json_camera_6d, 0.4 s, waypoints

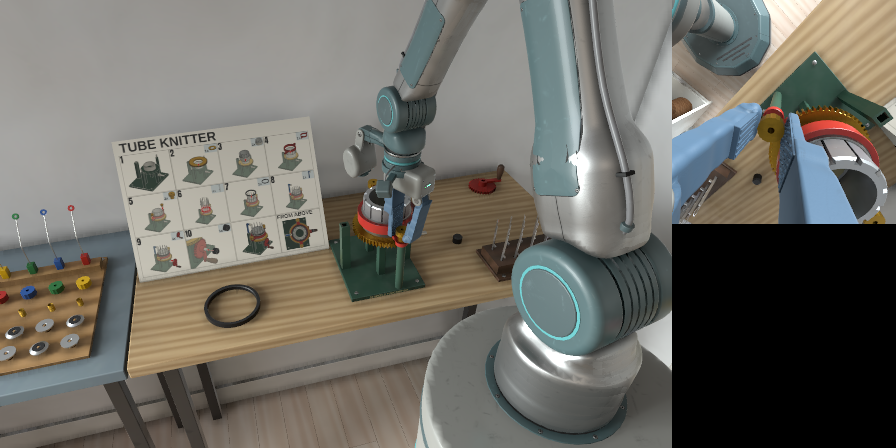R 118 10 944, 2 81 59, -68 -42 59, 25. Base. Camera 727, -3 -80 -60
{"arm": {"position": [0.118, 0.010, 0.944], "rotation": [-0.729, 0.417, -0.543, -0.684, -0.422, 0.595], "gripper": 0.025}, "base": [0.000, 0.000, 0.000]}

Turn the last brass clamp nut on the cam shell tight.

{"arm": {"position": [0.129, 0.008, 0.945], "rotation": [-0.984, -0.085, 0.158, 0.178, -0.588, 0.789], "gripper": 0.000}, "base": [0.000, 0.000, 0.000]}
